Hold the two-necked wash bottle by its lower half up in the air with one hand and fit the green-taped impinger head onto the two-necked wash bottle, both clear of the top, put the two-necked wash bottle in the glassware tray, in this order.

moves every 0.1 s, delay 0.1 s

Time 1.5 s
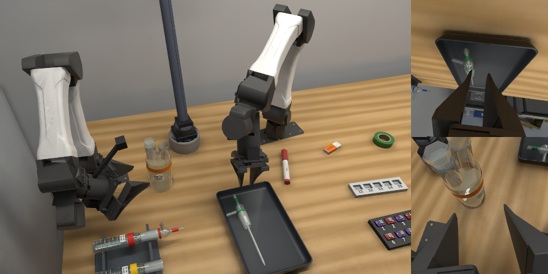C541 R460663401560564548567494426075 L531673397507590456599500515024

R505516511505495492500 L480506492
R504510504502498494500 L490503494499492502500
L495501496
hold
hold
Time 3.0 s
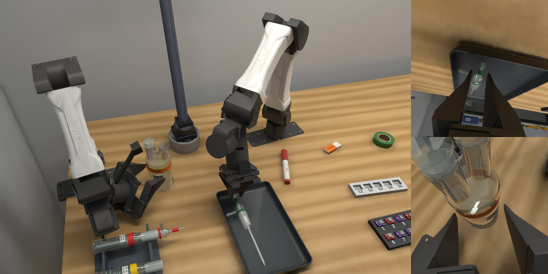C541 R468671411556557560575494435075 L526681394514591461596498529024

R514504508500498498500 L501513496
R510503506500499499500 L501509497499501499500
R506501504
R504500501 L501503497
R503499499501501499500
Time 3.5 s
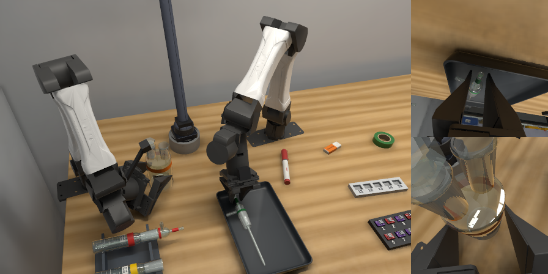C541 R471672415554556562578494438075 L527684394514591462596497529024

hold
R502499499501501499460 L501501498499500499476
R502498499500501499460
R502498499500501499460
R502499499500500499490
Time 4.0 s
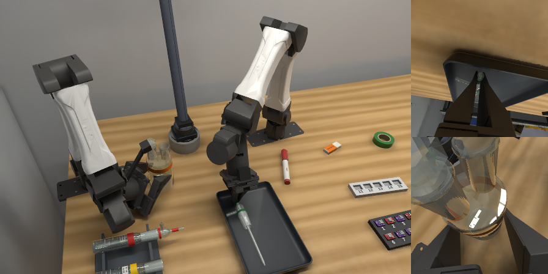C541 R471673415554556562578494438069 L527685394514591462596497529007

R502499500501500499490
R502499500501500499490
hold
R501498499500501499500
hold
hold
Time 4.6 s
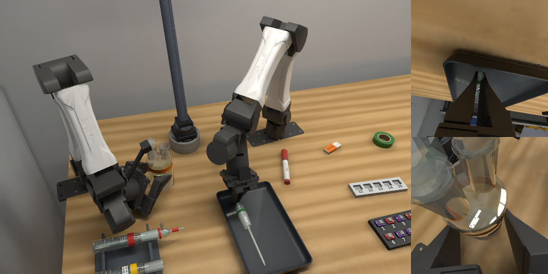C541 R472673415554556563578494438069 L527685394514591462596497529007

hold
R501491500503501500500 L498491503501499502500
R500482500504502501500 L496481507503497505500
R500474497504504502500 L492468511504494510500
R499468494504506503500 L488460514506491516500
R499467489503509504500 L484454517508487522500
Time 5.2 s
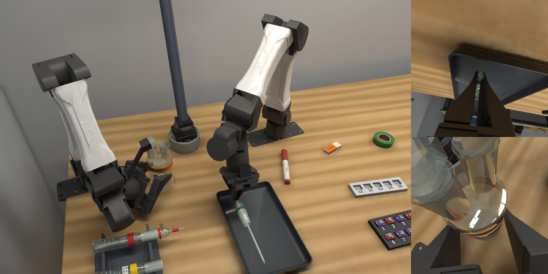C541 R472670414555557561577492437069 L526680394511591461595501530007

R500467484501511505500 L480448520510485527500
R500469480499513505500 L475441522511483532500
R500472478497514504500 L472436524513482535500
R501478476495515503500 L471432526514482537500
R502484475493515502500 L470430527516482537500
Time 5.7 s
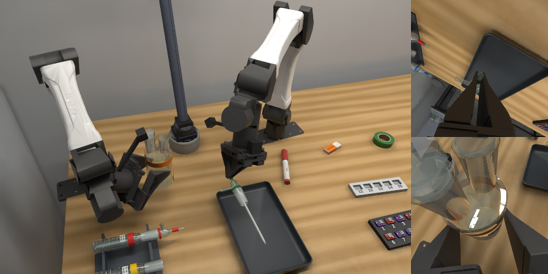C541 R473659406562561549569488429069 L520660397489593465585527545007

R502490477492515503500 L471428528517484537500
R502495478492515503500 L473427527518485537500
R503498479491515502500 L474426526519486536500
R504498479491515502500 L475425524519488536500
R505497479491514501500 L475425522520490535500
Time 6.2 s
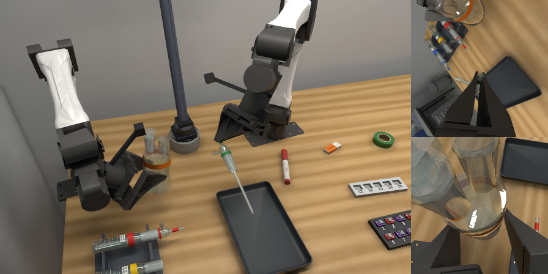C541 R473655398567568531557480420069 L512634402457585471558551563007

R507493478491514501500 L475424520521492534500
R508491477491513500500 L475423520522494533500
R509488477492512500500 L475422520523496532500
R509487478493510499500 L474424519524499531500
R509486480494508499500 L473427518525501529500
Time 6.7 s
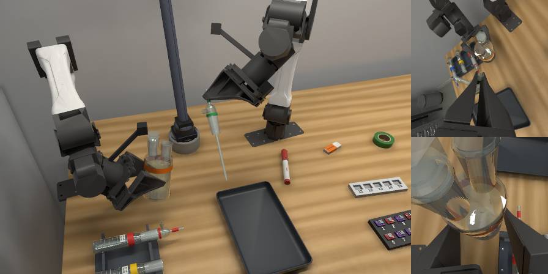C541 R474654392568572513546471416069 L504607407430568479531556577007

R508488484 L472434515524504527500
R506490489497504499500 L472441513522506524500
R505493492498503498500 L473453510519507520500
L476464508515507516500
L481475505510506512500
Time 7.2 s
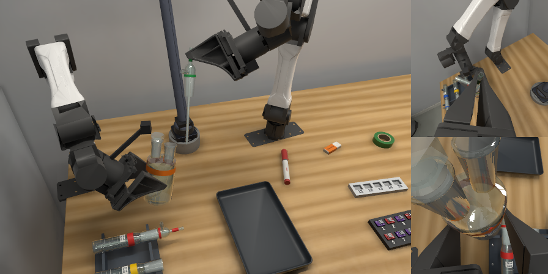C541 R476651388568573505541467415069 L494584412412547496519544588007

L487483503
R502496498 L493488501503503506500
hold
L498494499
hold
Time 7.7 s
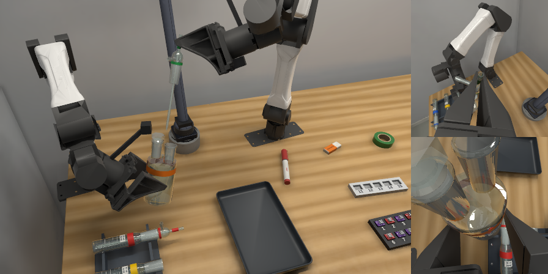C541 R476651387568573504540466415069 L490579413408540504520538590007

hold
L503500497502501501500
L506504494503501500500
L507510489
L505515486501501501500
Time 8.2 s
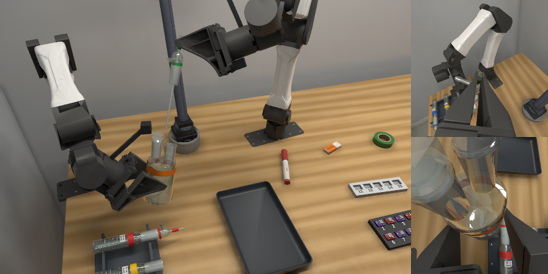C541 R476651387568573504540466415069 L490580411408539504520537591007

L502519487498502502500
L498523487496502503500
L495528486
L493532484
L492537483
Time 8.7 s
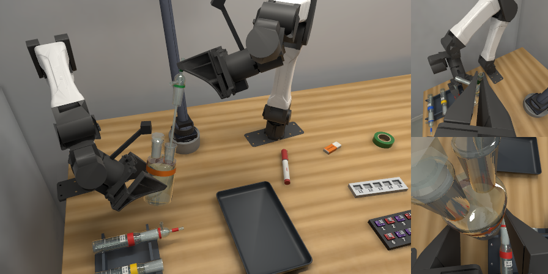C541 R476651387568573504540466415069 L491588407409540505520533592007

L491540481494501503500
L492537483495501503500
L493530485496501502500
L495520489497501502500
L497512493498501502500
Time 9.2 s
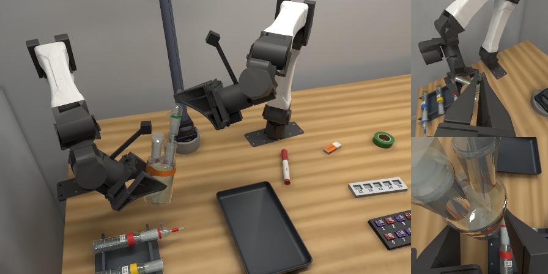C541 R476651387568573504540466415069 L488606401409540506520533592007

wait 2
L499499499
hold
L499499500499501501500
L497500498499500500500
L496502495498500499500
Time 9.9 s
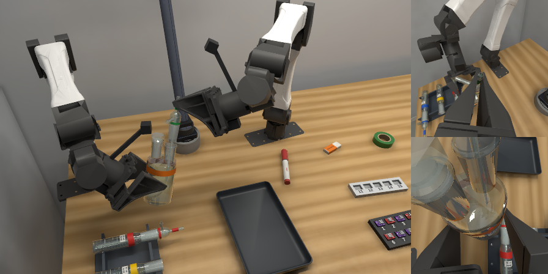C541 R476651387568573504540466415069 L488608400409540506520534592007

L495505493
L495509491498499499500
L496513491
L496515490
L497517490
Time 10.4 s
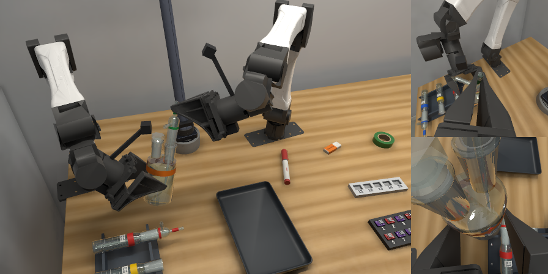C541 R476651387568573504540466415069 L486611398409541506521533592007

L497517490
L497518491
L497517491
L498514492498500500500
R503495499 L499512494
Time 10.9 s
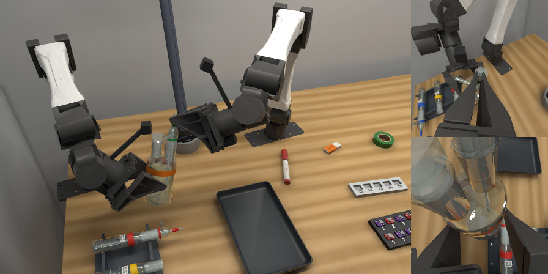C541 R476651387568573503540466415069 L485617396409541506520533592007

R505492500500499496500 L500513494499499498500
R507486502500498493500 L501519493500497495500
R511472506499494485500 L505535488503494488500
R515456512499490477500 L509554483505490481500
R520441518500486470500 L513572480508487474500
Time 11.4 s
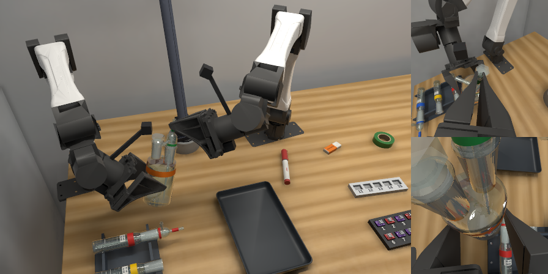C541 R476651387568574503540466415069 L485620394409541505520533592007

R524428524500482464500 L517585479510485468500
R526426526501481461500 L518586480511484465500
R526429525501482461500 L517577482510484465500
R523447519502486468500 L512552487507486473500
R519466512503490477500 L508527494504490481500
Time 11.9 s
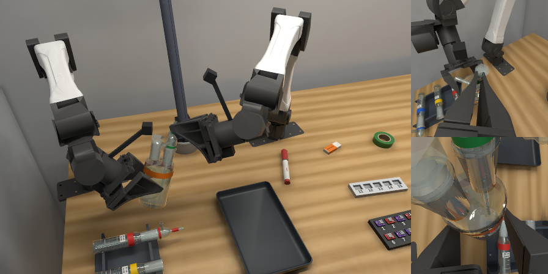C541 R475650386565576500540465415069 L485624393408538507521534592007

R515481508504494484500 L504507499502493488500
R510494504504497491500 L501493504501497494500
R506501502504499495500 L499489505501499498500
R503504500503501498500 L499485506500500501500
R501504499502502500500 L499486505
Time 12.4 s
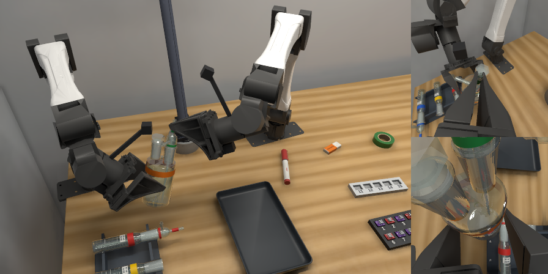C541 R475651387567574502541466415069 L485620395409540506521534591007

hold
R499503498
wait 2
R501499498501501500500 L500495500499500502500
R502496499501501498500 L500500498500499500519
R503495499501500497500 L500501498
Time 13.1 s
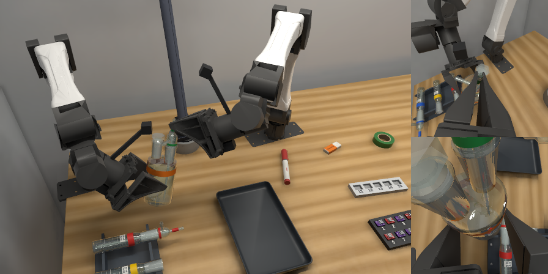C541 R476651387568573503541466415069 L485620395409541506521534592007

L500501498
hold
R504494500 L501498499
R511494497501499496500 L508490504501501500500
R521494495502498494500 L517481509503502501500
R537494494505495492500 L526474512504503501500
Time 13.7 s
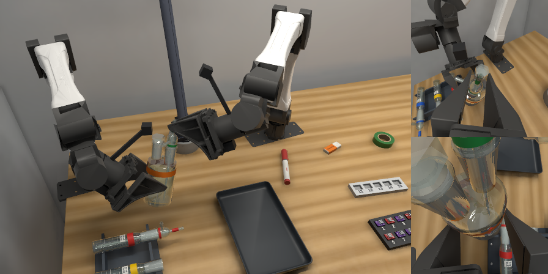C541 R476651387568574504541467415069 L486620395409541505520533592026

R550493494507491491500 L533470514505503502500
R560494496510488490500 L537469513
R564494498512485490500 L540467512505502503540
R566497501513484491500 L539467510504502503540
R566498502514484492500 L536470508503501503533
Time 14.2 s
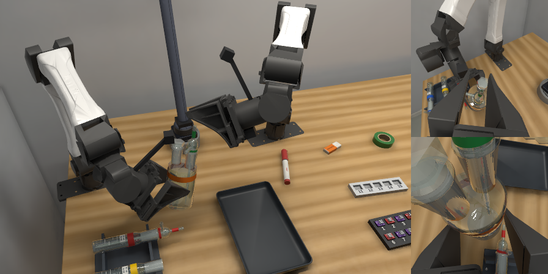C541 R491654386567572519551475418069 L497609394409541504520534592042

R564500503515484493500 L527476506502500503500
R562501504517485494500 L518482505501500503500
R559503505517485495500 L510489503501500502500
R556504506517485496500
R554505505517486496500
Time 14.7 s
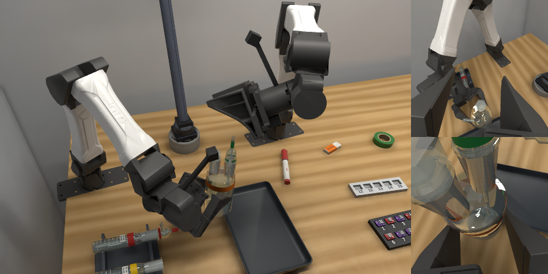C541 R514659386563565542566485426069 L507601394408539502517535592075

R551505503516487496500
R544506502514490496500 L500498501
R536505502511492496500
R524505503508494495500
R516505502505496495500
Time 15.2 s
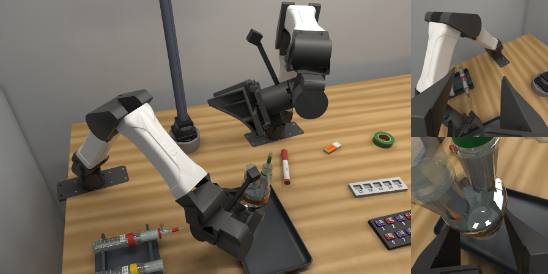C541 R534665384557558558575493434069 L508600394408539503517534592075

R508507503504497496500
R503509503503498498500
R501506503
R500501503
hold
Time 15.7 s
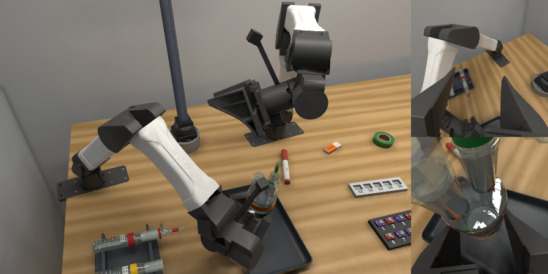C541 R537670385555557561576496435069 L508600394408539503517534592075

R500499502501499498500
hold
hold
R500499502501499499510
hold
hold
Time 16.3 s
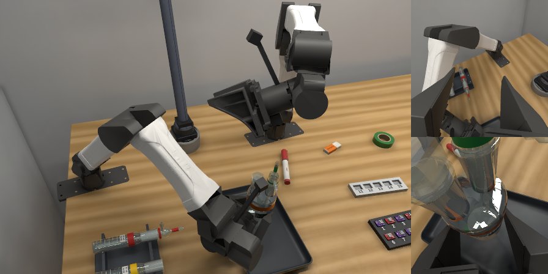C541 R537670385555556561576495436075 L508600394408539503517534592075

hold
R496498499502499500500
R489496496502498501500
R482493492503498502500
R475491489503497502500
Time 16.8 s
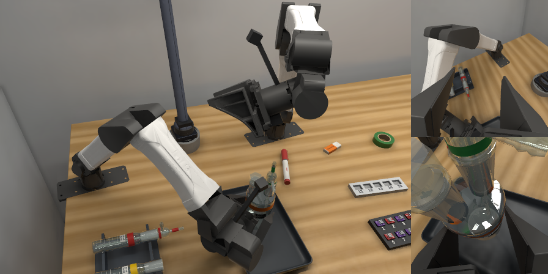C541 R537669384555556562576495436075 L508600394408539503517534592075

R469487485504497503500
R465481481
R462476476503497503500
R461473473502498502500
R466475473501498502500
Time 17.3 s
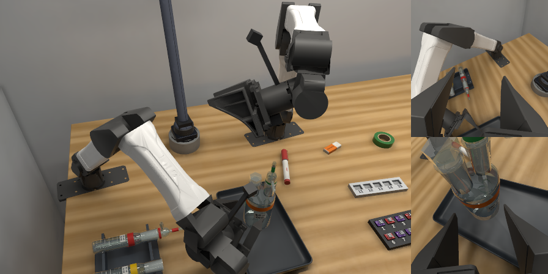C541 R528664375554557562577497436075 L508600394408539503517534592075

R475481477500499501500
R484489484500499501500
hold
hold
hold
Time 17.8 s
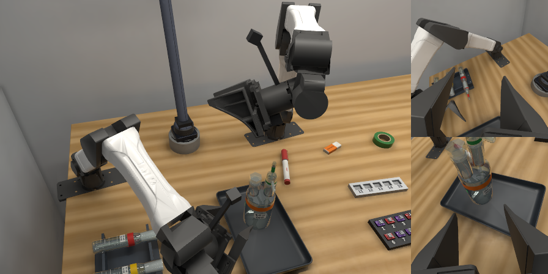C541 R520657365556556561576496435075 L508600394408539503517534592075

hold
R498502501499499501500
hold
hold
hold
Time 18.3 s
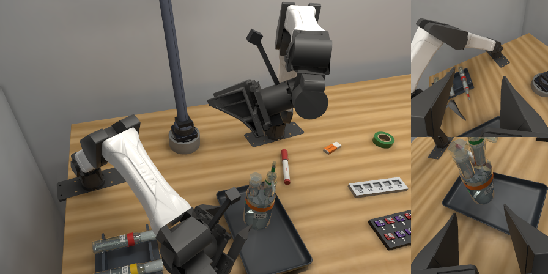C541 R520656366555556562576497435075 L508600394408539503517534592075

hold
hold
hold
hold
hold
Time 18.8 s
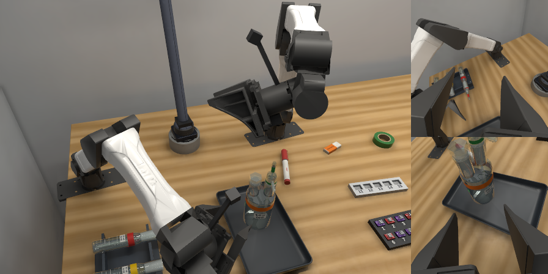C541 R520656366555557562576497435075 L508600394408539503517534592075

done
